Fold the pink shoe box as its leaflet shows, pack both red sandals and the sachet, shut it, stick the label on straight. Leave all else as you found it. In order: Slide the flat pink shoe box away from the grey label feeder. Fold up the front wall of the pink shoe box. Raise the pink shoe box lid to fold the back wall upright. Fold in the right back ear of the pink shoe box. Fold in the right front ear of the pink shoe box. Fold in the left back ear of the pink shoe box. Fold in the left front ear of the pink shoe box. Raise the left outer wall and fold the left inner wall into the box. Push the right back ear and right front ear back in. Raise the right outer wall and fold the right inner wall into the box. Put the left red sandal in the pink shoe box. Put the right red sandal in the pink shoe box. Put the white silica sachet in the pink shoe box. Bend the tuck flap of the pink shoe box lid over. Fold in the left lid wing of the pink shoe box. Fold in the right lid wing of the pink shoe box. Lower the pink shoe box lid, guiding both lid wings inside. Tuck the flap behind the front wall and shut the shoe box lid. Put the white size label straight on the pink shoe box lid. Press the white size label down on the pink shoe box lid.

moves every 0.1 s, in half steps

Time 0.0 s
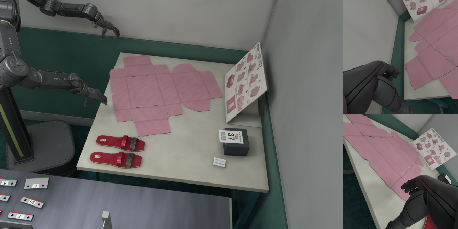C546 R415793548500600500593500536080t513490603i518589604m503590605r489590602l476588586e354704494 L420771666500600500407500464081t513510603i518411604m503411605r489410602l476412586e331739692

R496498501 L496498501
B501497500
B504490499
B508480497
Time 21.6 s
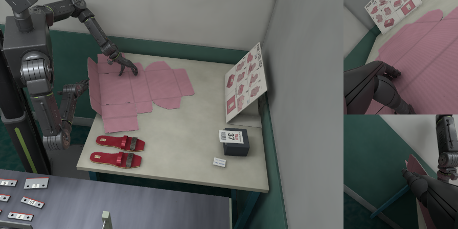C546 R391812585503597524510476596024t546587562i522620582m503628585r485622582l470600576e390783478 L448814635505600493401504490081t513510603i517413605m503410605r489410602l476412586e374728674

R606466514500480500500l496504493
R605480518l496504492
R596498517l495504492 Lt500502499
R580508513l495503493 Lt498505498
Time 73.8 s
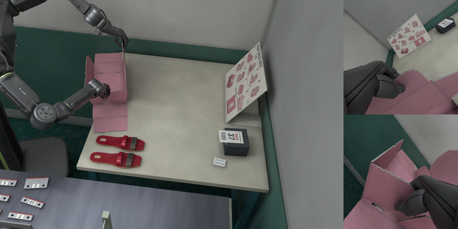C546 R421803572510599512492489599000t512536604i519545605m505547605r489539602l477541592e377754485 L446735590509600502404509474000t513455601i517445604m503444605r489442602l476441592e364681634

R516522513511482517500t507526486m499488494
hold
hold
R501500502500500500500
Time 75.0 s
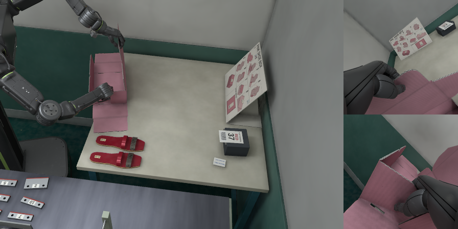C546 R423807574496598517489482598000t512535604i519544605m501547606r489539602l477541592e379757492 L442735589514599503404514475000t513455601i517445604m504444605r489442602l476441592e362679637

R506512500500504513500t508527486i498483492m503487493 L489504500499498498500
R506514500501502515500 Lt505481489i500507498l499503499
R506516500501502515500
R506516500500500513500
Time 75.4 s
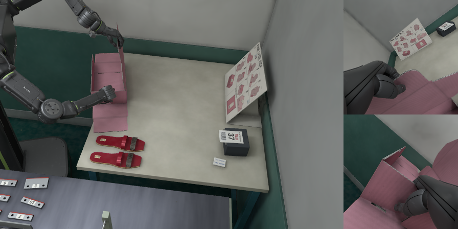C546 R424809573488598518491481598000t511536604i516544605m501547606r489539602l477541592e380757495 L441735589515599503404515475000t513455602i517445604m504444605r489442602l476441592e362678637

R504514499499502509500
hold
R502508499499502503500
hold
hold
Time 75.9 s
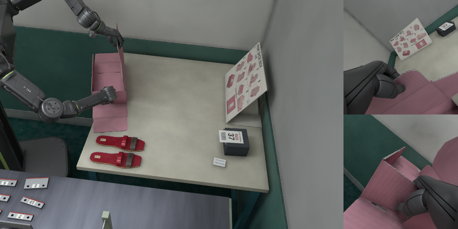C546 R424809573486597518491480598000t511536604i516544605m501547606r489539602l477541592e380757496 L441735589515599503404515475000t513455602i517445604m504444605r489442602l476441592e362678637

Ri500483492m503486492
R500510500t510531482i500481490m503485491
R498514501499502496500t511538474i499476486m501483489
R496516500499502492500t509538473i498474485
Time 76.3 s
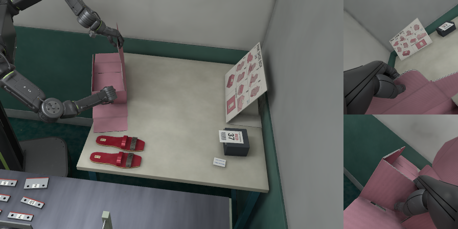C546 R424810574488598518491480598000t513537604i518544606m506547606r489539602l477541592e380758496 L441735589515599502404515475000t514455602i517445604m504444605r489442602l476441592e362678637

R495516498499502492500m498482489
Rt510537474
R497514499499502498500i498474484m500481488
hold
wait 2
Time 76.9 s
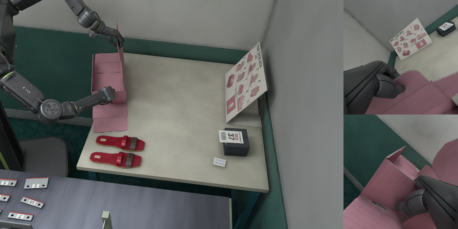C546 R424810573490598519492480598000t512537604i518545606m504548606r489539602l477541592e379758495 L441735589515599503404515475000t513455602i517445604m504444605r489442602l476441592e362679637

R500514500498500505500
R500512500497500508500
hold
R500512500498500505500
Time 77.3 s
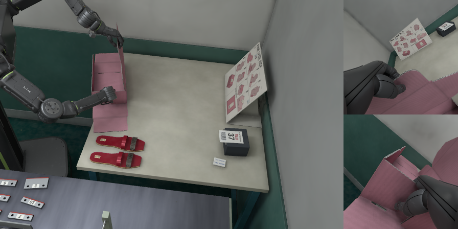C546 R424810574487597518492480598000t512537604i518545606m504548606r489539602l477541592e380758496 L441735589515599503404515475000t514455602i517445604m504444605r489442602l476441592e362679637

Lt505480488r500505498l501503500
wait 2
Rt512537474m501480487
L503502501t504485492i500505499m500507498r500503499l500502500
L510500503t501495497i500502499m500503499r500501500l500501500
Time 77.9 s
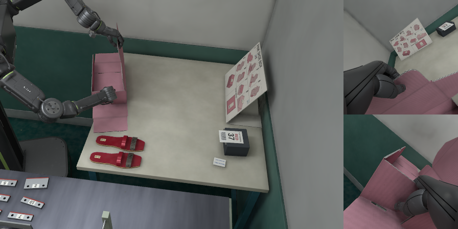C546 R424810574487597519491480598000t512537604i518544606m503548606r489539602l477541592e380758496 L441735589515599503404515475000t514455602i517445604m503443605r489441602l476440592e362679637

L520498503t500501500i500499500m500499500r500499500l500499500
L527496505t500501500i500499500r500499500l500499500
L530494506t500502500i500498500m500498500r500498500l500498500
L532492505t500502500i500498500m500498500r500498500l500498500
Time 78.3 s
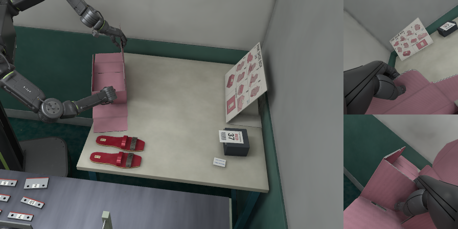C546 R424810574487597519491480598000t512537604i518544606m503548606r489539602l477541592e380758496 L445734590514599503404514474003t513457602i517443604m503441605r489439602l476438592e363680636

L530486506t500509501i500494501m500495500r500495500l500495500e507506480
L521458505t500523502i500488501m500490500r500490500l500492500e500492483
L507430506t500528503i500483501m500485500r500486500l500487499e488474492
L480420514500506496500t500528502i500481500m500483500r500484500l500486498
